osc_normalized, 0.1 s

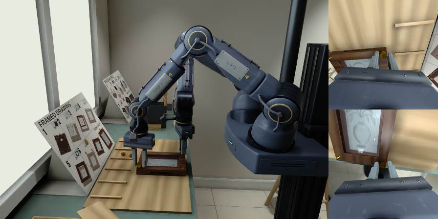R 366 -6 55, 0 0 -100, 23 -97 0, 26. L 538 121 55, 0 0 -100, 98 -19 0, 26. Base. Camera 422 1007 549, 3 -95 -30, -100 -3 2

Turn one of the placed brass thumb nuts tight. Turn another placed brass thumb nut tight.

[0.000, 0.000, 0.000, 0.003, -0.005, 0.311, 0.53, 0.004, 0.002, -0.001, 0.000, 0.001, 0.314, 0.53, 0.000, 0.000, 0.000]
